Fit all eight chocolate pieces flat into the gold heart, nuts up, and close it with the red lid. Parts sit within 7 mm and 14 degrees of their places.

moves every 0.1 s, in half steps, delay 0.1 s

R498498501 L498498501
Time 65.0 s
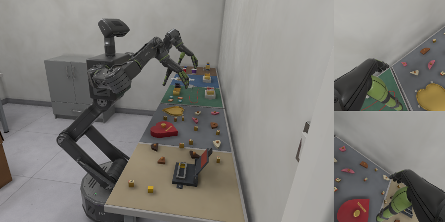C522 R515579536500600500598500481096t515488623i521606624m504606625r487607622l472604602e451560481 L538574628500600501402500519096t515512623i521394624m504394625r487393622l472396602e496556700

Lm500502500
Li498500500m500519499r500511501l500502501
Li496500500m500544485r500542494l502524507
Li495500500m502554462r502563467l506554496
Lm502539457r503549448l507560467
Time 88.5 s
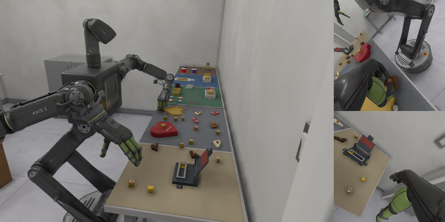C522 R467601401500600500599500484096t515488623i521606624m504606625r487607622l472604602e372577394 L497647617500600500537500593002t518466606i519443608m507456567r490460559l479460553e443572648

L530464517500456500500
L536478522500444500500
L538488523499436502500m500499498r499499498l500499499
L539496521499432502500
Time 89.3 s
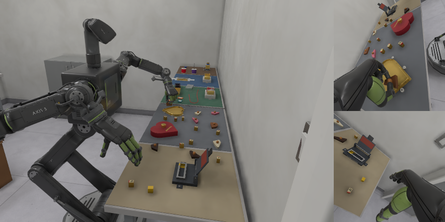C522 R467601401500600500599500483096t515488623i521606624m504606625r487607622l472604602e372577394 L511640625499600500451500587002t518466606i518443608m507455563r490458556l478458551e434567648

L521498508501430498500e470478497
L519498507500432500500e482476496
L513500504500438500500e489468495
L511500501500444500500
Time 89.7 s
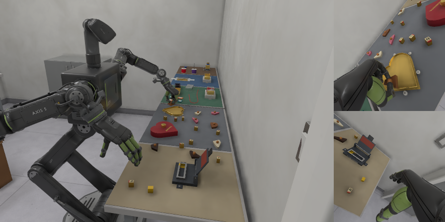C522 R467601401500600500599500483096t515488623i521606624m504606625r487607622l472604602e372577393 L515640627500600500414500552002t518466606i518443608m507455563r490458556l478458551e429562647

L507498499498448499500
L505498498498456499500e518446486
L502498496499464502500
L501500494499466502500e515474492
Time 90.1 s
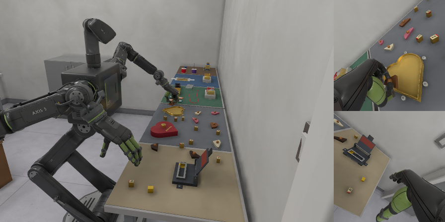C522 R467601401500600500599500483096t515488623i521606624m504606625r487607622l472604602e372577394 L516640627500600500402500519002t518466606i518443608m507455563r490458556l478458551e431552645

L502500496498462499500
L500500496500452500500
L500500496500442500500
L496498494500434500500
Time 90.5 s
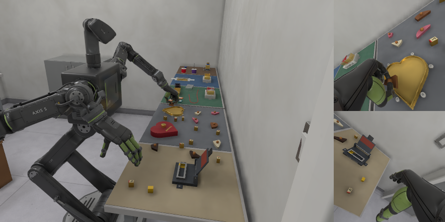C522 R467601401500600500599500484096t515488623i521606624m504606625r487607622l472604602e372577394 L516640626500600500401500487002t518466606i518443608m507455563r490458556l478458551e431552645

L492498489500430500500
L489498486500430500500
L486500482499430502500
L481502480499430502500
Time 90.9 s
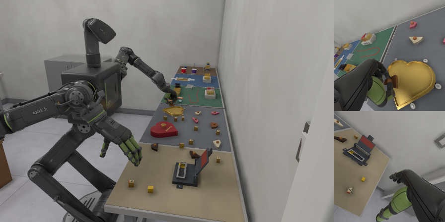C522 R467601401500600500599500484096t515488623i521606624m504606625r487607622l472604602e372577394 L513640624501600500420501439002t518466606i518443608m507455563r490458556l478458551e433560647

L477502480501432503500
L478504480501438503500
L480508481499448502500
L485508486499464502500
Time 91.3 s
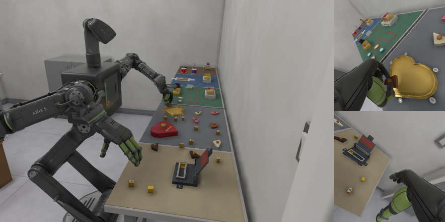C522 R467601401500600500599500483096t515488623i521606624m504606625r487607622l472604602e372577394 L509641620502600500458501409002t518466606i518443608m507455563r490458556l478458551e444570647

L488506492499480502500
L495504496499490502500
hold
hold
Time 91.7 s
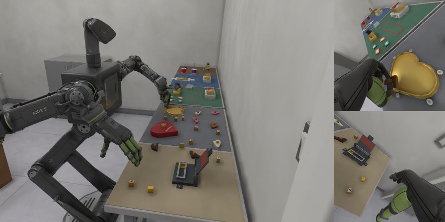C522 R467601401500600500599500483096t515488623i521606624m504606625r487607622l472604602e372577394 L507642618501600500471500404002t518466606i518443608m507455563r490458556l478458551e448574647

hold
L499504502499496502500
L501510503499494502500
L502514501
L500514500
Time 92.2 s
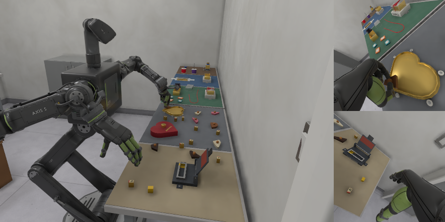C522 R467601401500600500599500483096t515488623i521606624m504606625r487607622l472604602e372577394 L507643618500600500473500404002t518466606i518443608m507455563r490458556l478458551e449575647

L500514500
L500514500
L498512499
L496510498
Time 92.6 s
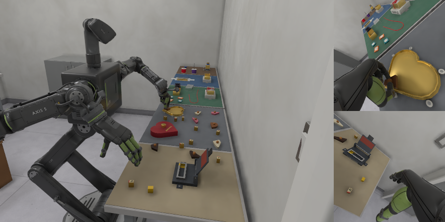C522 R467601401500600500599500483096t515488623i521606624m504606625r487607622l472604602e372577394 L506646618500600500474500404002t518466606i518443608m507455563r490458556l478458551e449576646

L498508499
L500508500
hold
hold
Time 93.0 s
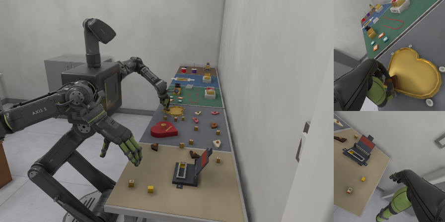C522 R467601401500600500599500484096t515488623i521606624m504606625r487607622l472604602e372577394 L506648618500600500473500404002t518466606i518443608m507455563r490458556l478458551e450576646

hold
Lt501498499i501504498
L500498500t501500500i500501500
L500496500t500502500i500498500
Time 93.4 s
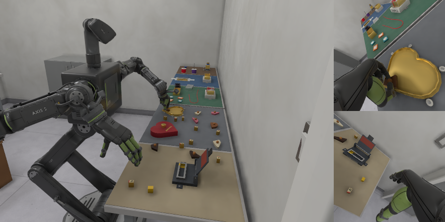C522 R467601401500600500599500484096t515488623i521606624m504606625r487607622l472604602e372577394 L506648618500600500473500404002t518466606i519442608m507455563r490458556l478458551e450576646

L503496499t499504500i499496500
L503490499t499507500i499492499m500501503r500501502l500501501
L504484497500502500500m500501506r500501506l500500503
L513474491500508500500t500501500m500500506r500500505l500501504
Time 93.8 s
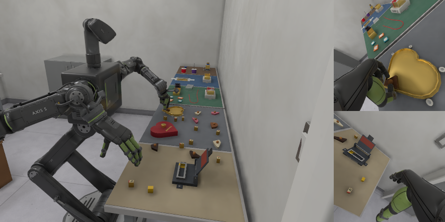C522 R467601401500600500599500484096t515488623i521606624m504606625r487607622l472604602e372577394 L506647618500600500473500404011t517472606i518436608m507456565r490459557l478459552e449576646

L528466480500518500500t500499500i500499500m500500506r500500503
L548472466500532500500m500500505r500500502l501502504
L566482452500544500500m500500504r500500502
L583490440500554500500r500500502l501501503
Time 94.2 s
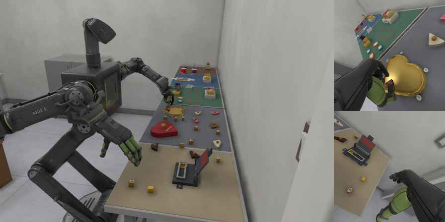C522 R467601401500600500599500484096t515488623i521606624m504606625r487607622l472604602e372577394 L513641613500600499456500410012t517472606i517434608m507456572r490459562l478460557e451577646

L595496433501562498500r500500502
L600500429501566498500r500500502l500500502
L601500427501566498500
L600498429499566497500r500501501e553526470
